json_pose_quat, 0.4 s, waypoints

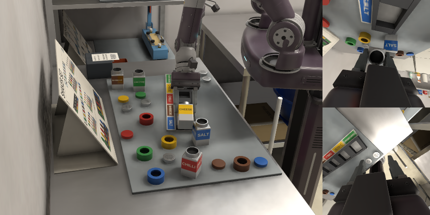R 324 -262 185, -1 0 -100, -32 -95 0, 66. L 355 238 109, -4 65 -75, -100 -7 -1, 47. Base. Camera 377 1403 796, 4 -86 -51, -100 -6 2
{"right": {"position": [0.324, -0.262, 0.185], "rotation": [0.001, -0.986, 0.165, 0.003], "gripper": 0.066}, "left": {"position": [0.355, 0.238, 0.109], "rotation": [0.241, -0.686, 0.638, 0.254], "gripper": 0.047}, "base": [0.000, 0.000, 0.000]}

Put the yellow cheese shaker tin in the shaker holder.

{"left": {"position": [0.357, 0.207, 0.158], "rotation": [0.295, -0.763, 0.562, 0.123], "gripper": 0.038}}
